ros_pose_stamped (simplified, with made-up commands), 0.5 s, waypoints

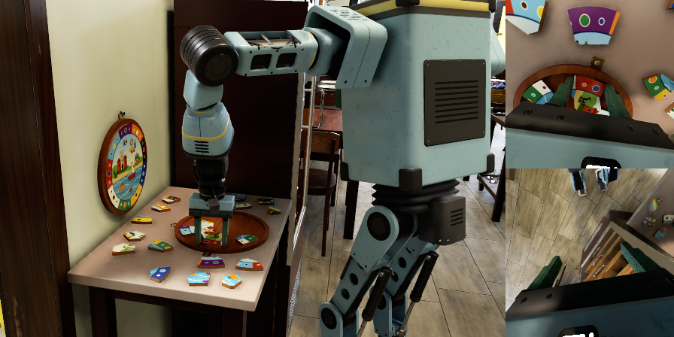R 286 -89 330, 0 0 -100, 0 100 0, 110. L 145 512 25, 0 0 -100, 61 79 0, 58. Base. Camera -837 1025 569, 80 -52 -30, -53 -85 4
right_pose: {position: {x: 0.2859, y: -0.0888, z: 0.3301}, orientation: {x: 0.000, y: 1.000, z: 0.000, w: 0.000}}
right_gripper: {position: 0.1100}
left_pose: {position: {x: 0.1450, y: 0.5121, z: 0.0254}, orientation: {x: -0.324, y: -0.946, z: -0.001, w: 0.001}}
left_gripper: {position: 0.0578}
base: {forward: 0.0000, left: 0.0000, turn_left: 0.000}

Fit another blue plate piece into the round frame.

left_pose: {position: {x: 0.1450, y: 0.5121, z: 0.0334}, orientation: {x: -0.324, y: -0.946, z: -0.002, w: 0.001}}
left_gripper: {position: 0.0628}
